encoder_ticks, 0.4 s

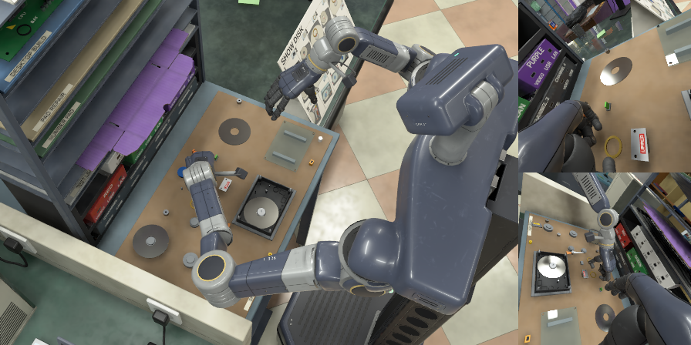R joints 72 55 -67 121 76 -88 -13, 393 -197 1106, 0 0 -100, 64 76 0, 96, tips 15 -12 123, 21 106 124, 4 106 125, -13 107 122, -28 104 102. L joints 20 68 -101 64 85 -36 -18, 554 -9 904, 0 1 -100, -50 87 1, 26, tips 16 -18 106, 16 -75 107, 6 -43 74, -10 -40 66, -22 -39 60. Torso joints 693. Base. Camera 129 654 2359, 18 -45 -88, -91 -42 3
2864,2678,1286,3424,2913,1043,1904,96,15,-12,123,21,106,124,4,106,125,-13,107,122,-28,104,102,2276,2823,897,2781,3016,1644,1847,26,16,-18,106,16,-75,107,6,-43,74,-10,-40,66,-22,-39,60,693,0,0,2048

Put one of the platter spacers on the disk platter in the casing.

2864,2679,1287,3423,2913,1043,1904,96,15,-12,123,21,106,124,4,106,125,-13,107,122,-28,104,102,2272,2813,898,2770,3014,1649,1838,26,16,-18,106,16,-75,107,6,-43,75,-10,-40,66,-21,-39,60,693,0,0,2048
